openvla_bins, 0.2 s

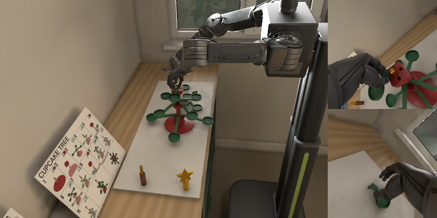R 76 -176 1851, 8 82 56, 2 -57 82, 36, tips 13 15 105, 20 64 105, 5 64 105, -8 34 55, -17 33 50. L 57 -105 1421, 5 82 57, 99 5 -16, 7, tips 13 -28 104, 19 -47 106, 5 -48 105, -9 -36 47, -18 -35 42. Base. Camera 991, -8 -82 -57

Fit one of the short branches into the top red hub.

128 128 128 128 128 128 114 128 128 128 128 128 128 128 128 128 128 128 128 128 128 128 129 132 130 129 128 131 0 128 128 129 128 128 128 128 128 128 128 128 128 128 128 128 128 128 128
